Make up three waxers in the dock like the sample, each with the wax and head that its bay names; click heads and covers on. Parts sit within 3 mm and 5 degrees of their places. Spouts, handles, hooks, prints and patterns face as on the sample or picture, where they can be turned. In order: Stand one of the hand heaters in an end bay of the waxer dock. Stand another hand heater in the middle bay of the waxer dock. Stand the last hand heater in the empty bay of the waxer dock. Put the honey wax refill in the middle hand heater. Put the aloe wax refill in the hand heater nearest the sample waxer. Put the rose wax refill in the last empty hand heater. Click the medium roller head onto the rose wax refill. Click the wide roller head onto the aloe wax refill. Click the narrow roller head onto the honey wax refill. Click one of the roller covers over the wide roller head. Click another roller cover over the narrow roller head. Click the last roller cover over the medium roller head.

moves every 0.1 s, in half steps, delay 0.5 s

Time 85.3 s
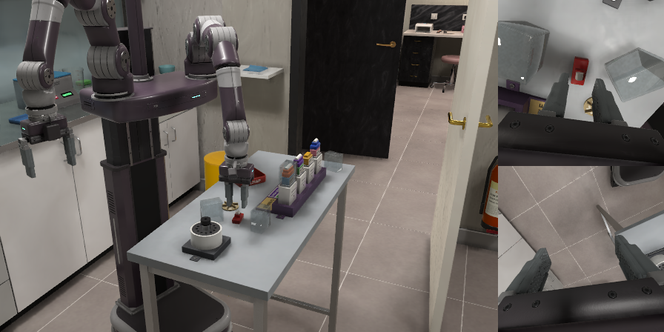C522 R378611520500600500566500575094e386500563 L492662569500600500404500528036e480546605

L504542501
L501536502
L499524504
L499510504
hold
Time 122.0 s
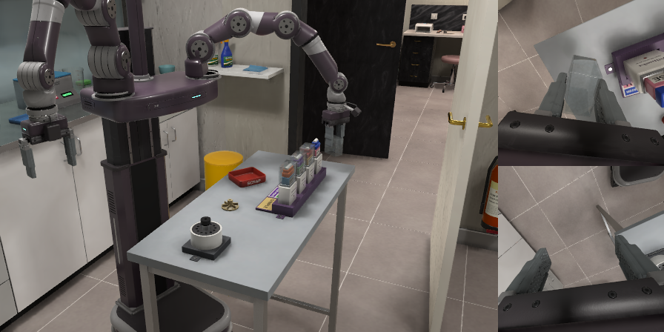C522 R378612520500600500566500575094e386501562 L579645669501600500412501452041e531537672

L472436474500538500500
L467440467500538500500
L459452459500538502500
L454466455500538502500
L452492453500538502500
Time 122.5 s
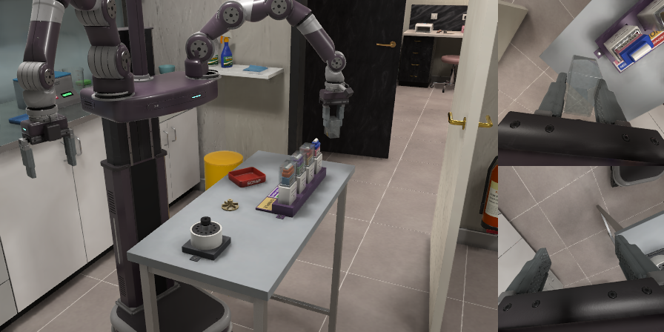C522 R378612520500600500566500575094e386501562 L576628666501600500402501481041e526524671

L454514453500536500500
L465530466500532500500
L476536480500528500500
L488534491500520500500
L494524499500512500500
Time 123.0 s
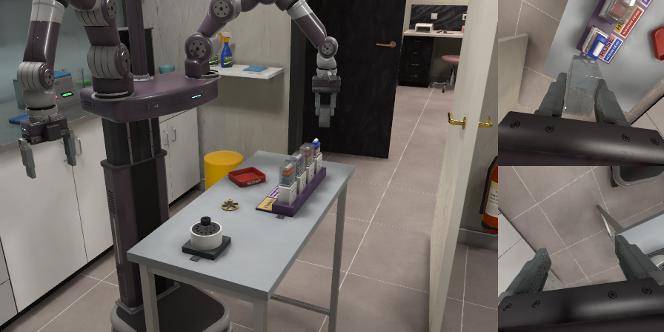C522 R378612520500600500566500575094e386501562 L565616654501600500402501520041e515511664

L500510502498506500500
hold
hold
hold
L497506503500498500500
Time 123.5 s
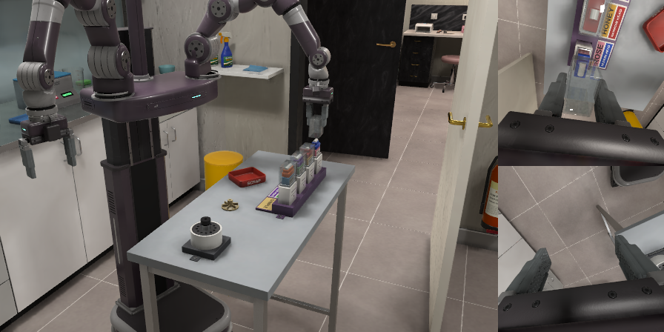C522 R378612520500600500566500575094e386501562 L560624648501600501409500541041e515513660

L495516503
L497532503
L497542503
L500548502
L500546502
L500536502
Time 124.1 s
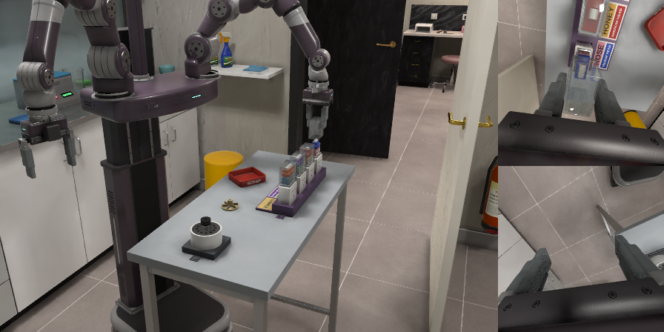C522 R378612520500600500566500575094e386501562 L559625648501600500409501542041e516514660

L497524503
hold
hold
L500498502
hold
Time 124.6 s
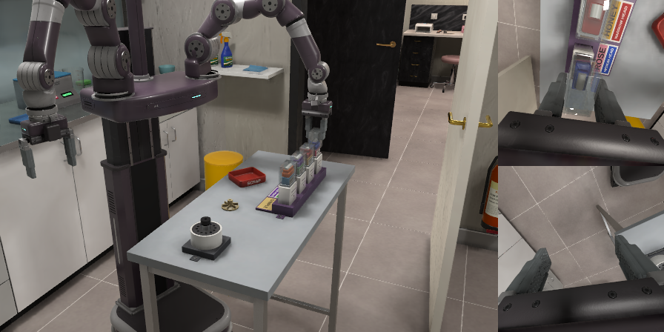C522 R378612520500600500566500575094e386501562 L559636648500600500409500541041e520522659

hold
L500502500
L498508500498498500500
L498510500
L500510502
L500510502
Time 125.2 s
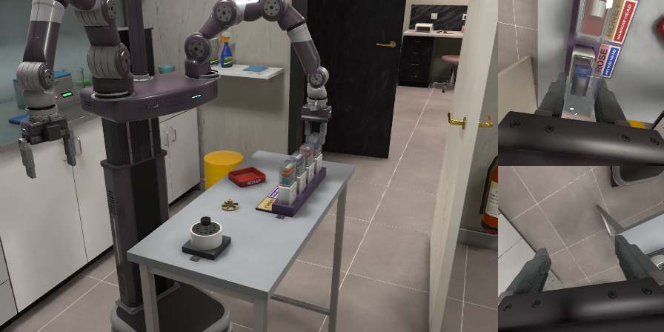C522 R378612520500600500566500575094e386501562 L559639648501600500409501541041e521524659

L500510502
L500512502
L500518502
L500522502
L500526502
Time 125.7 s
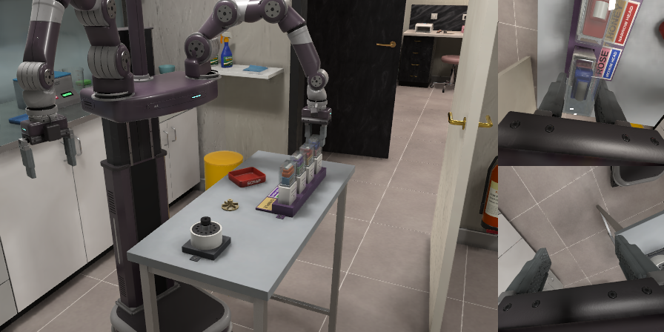C522 R378612520500600500566500575094e386501562 L559642648501600499409501541041e522526659

L500530502
L500534502
L499540504500500502500
L506504501500500500500
R508498500
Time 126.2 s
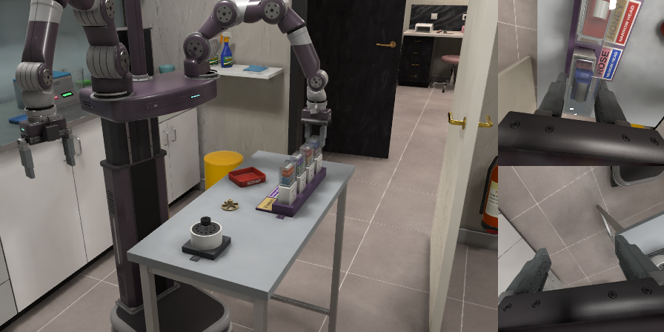C522 R378612520500600500566500575094e386501562 L559642648501600500409501541041e523527658

hold
L504504501
hold
L500500502500500500500
hold
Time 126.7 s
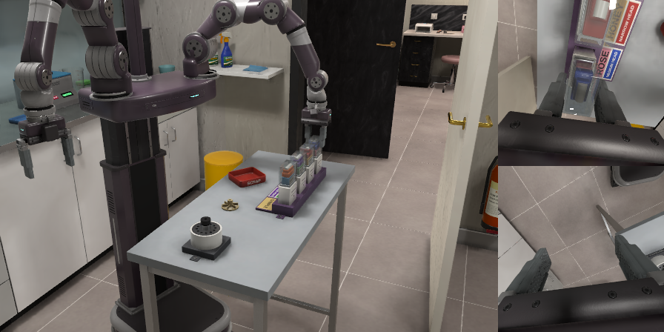C522 R377612520500600500567500575094e386501562 L559642648502600500409501541041e523527659

hold
hold
hold
L500498502
hold
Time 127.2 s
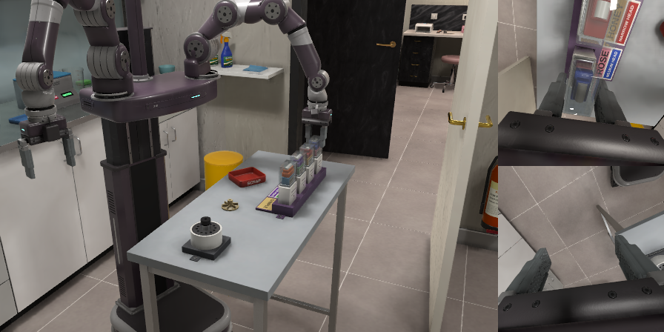C522 R378612520500600500566500575094e386501562 L560642648500600500409500541041e523527658

hold
hold
L498498501500500500516
hold
hold
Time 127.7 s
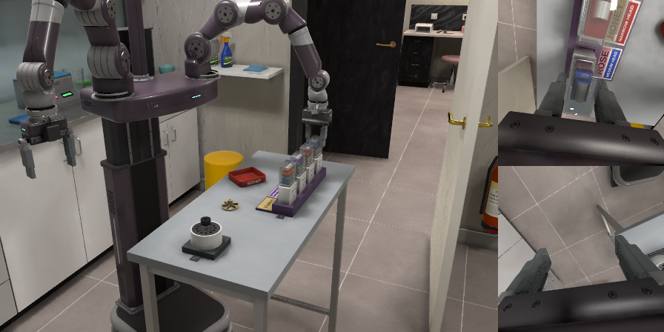C522 R378612520500600500566500575094e386501562 L560642648500600500409500541041e522527658

hold
L501494502
L503480503499500498500
L501464502
L497446503
L488434505
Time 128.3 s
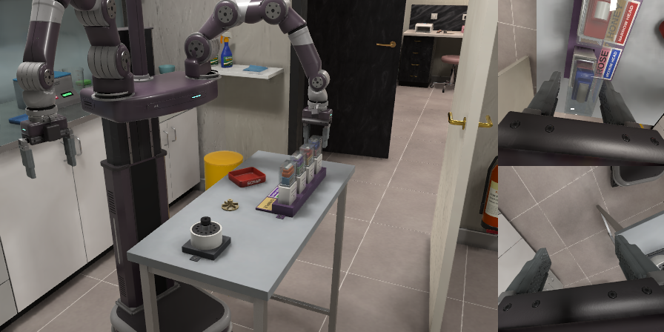C522 R378612520500600500566500575094e386501562 L559642648500600501409500541057e522527658

L473434510
L455442515
L437456521
L432472522
L444484519
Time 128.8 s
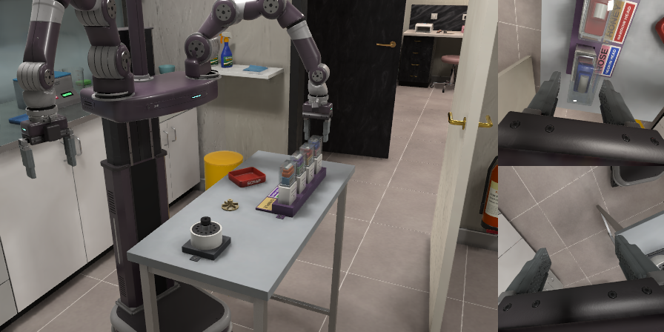C522 R378612520500600500566500575094e386501562 L560635648501600500409501541057e520521659

L461494515
hold
L495500503
hold
hold
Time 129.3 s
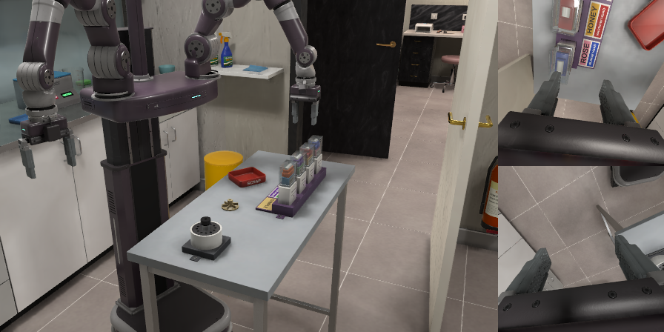C522 R378612520500600500566500575094e386501562 L546621652502600500409501541057e507506663

hold
hold
hold
hold
hold
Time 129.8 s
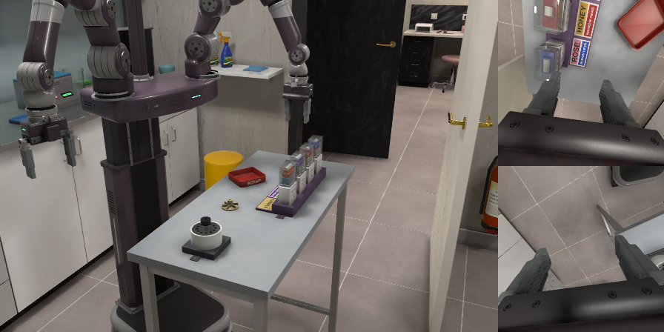C522 R378612520500600500566500575094e386501562 L543621653501600500409501541057e506505663

hold
hold
hold
hold
hold
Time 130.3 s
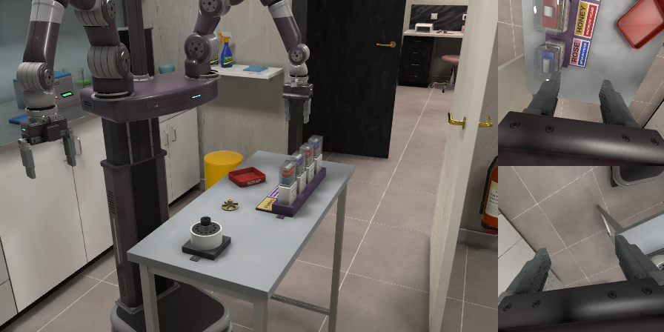C522 R378612520500600500566500575094e386501562 L543621653501600500409501541057e506505663

hold
hold
hold
hold
hold
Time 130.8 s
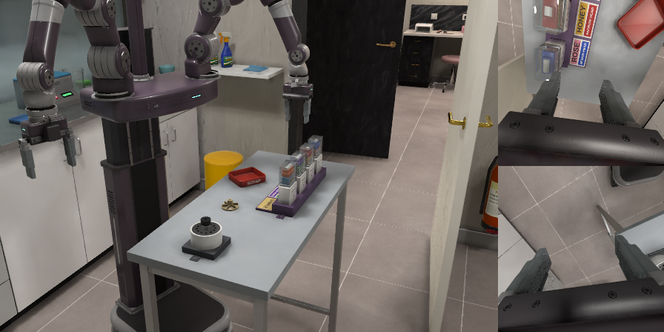C522 R378612520500600500566500575094e386501562 L543621653501600500409501541057e506505663

done
